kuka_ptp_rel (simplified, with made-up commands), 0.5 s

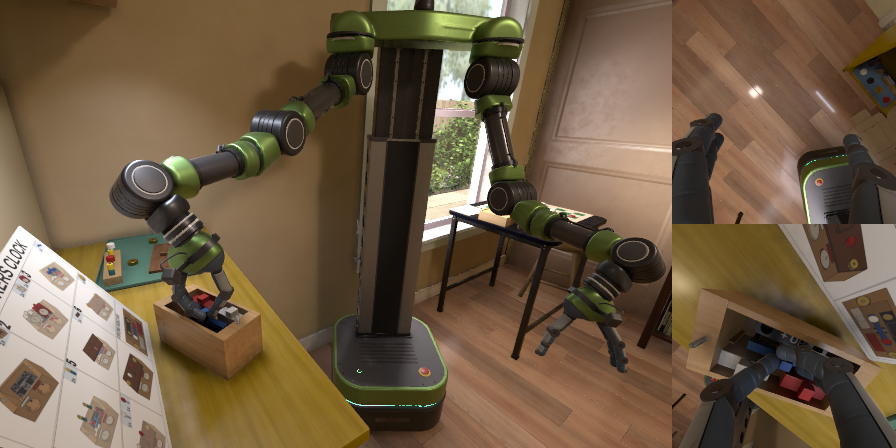R joints 30 60 25 35 -105 64, 665 -496 905, -3 0 -100, -2 -100 0, 7, tips 0 -14 145, 12 1 143, -12 19 146. L joints 16 22 68 41 -100 58, 613 282 767, 22 -6 -97, -25 -97 0, 126, tips 0 75 145, 12 -74 147, -12 -74 147. Torso joints 615. Base. Camera 1159 -273 1258, -94 2 -34, 1 100 3

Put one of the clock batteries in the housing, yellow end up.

R: PTP_REL {A1 0.02, A2 -0.97, A3 3.89, A4 0.49, A5 -2.39, A6 1.73}
R: GRIP(14.6)
R: SET_thumb({thumb_x 0.0, thumb_y -5.1, thumb_z 0.0})
R: SET_index({index_x 0.0, index_y 17.3, index_z 3.2})
R: SET_middle({middle_x 0.0, middle_y -2.4, middle_z -0.1})
